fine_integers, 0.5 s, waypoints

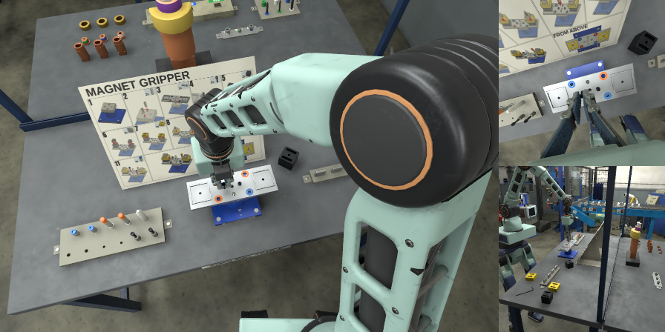R 399 214 134, 4 2 -100, 24 -97 -1, 8. Base. Camera 87 145 824, 46 1 -89, 1 -100 0
39851,21404,13368,-31052,-3831,-655,752,0,0,0

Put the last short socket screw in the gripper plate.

39850,21398,12885,-31070,-3817,-713,0,-1,-1,0
